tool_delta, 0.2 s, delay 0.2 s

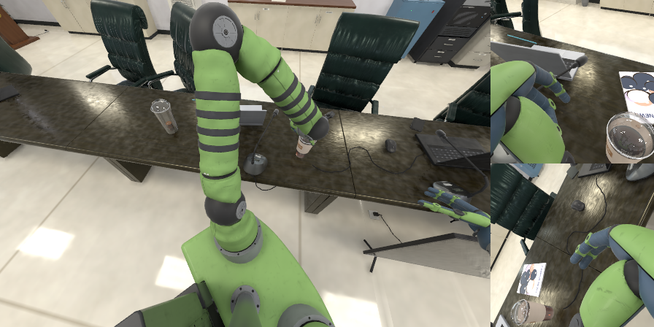R 555 470 194, -55 31 78, 82 40 42, 118, tips 15 -28 141, 23 110 144, 6 110 144. L 268 563 546, 39 88 26, 55 0 -83, 84, tips 16 28 141, 15 -110 144, 7 -34 81. Camera 1595, 0 83 56, 100 0 0

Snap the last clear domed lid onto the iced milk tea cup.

done
